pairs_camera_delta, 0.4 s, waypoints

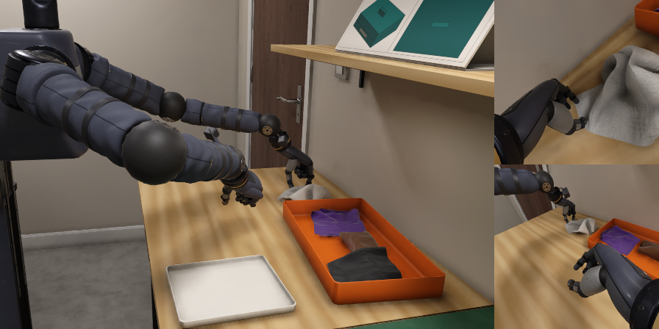R -36 86 1209, -38 60 70, 81 -15 56, 12, tips 15 27 124, 15 66 126, 7 43 74, -10 40 66, -22 39 60. L 168 67 1553, -3 96 28, -98 3 -19, 19, tips 15 -23 124, 15 -71 126, 6 -44 74, -10 -41 66, -21 -39 60. Base. Camera 520, 2 -96 -28

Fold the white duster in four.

R: position x=+0 y=+0 z=+0 thumb thumb_x=+0 thumb_y=-1 thumb_z=+0 index index_x=+0 index_y=+0 index_z=+0 middle middle_x=+0 middle_y=-1 middle_z=-1 ring ring_x=+0 ring_y=+1 ring_z=+0 little little_x=+0 little_y=+0 little_z=+0 | L: position x=+0 y=+4 z=+1 rotation rx=+0.0 ry=-0.1 rz=+0.4 grip=+1 thumb thumb_x=+0 thumb_y=+0 thumb_z=+0 index index_x=+0 index_y=+0 index_z=+0 middle middle_x=+0 middle_y=+0 middle_z=+0 ring ring_x=+0 ring_y=+0 ring_z=-1 little little_x=+0 little_y=+0 little_z=+0 | base forward=+0 left=+0 turn_left=+0.0
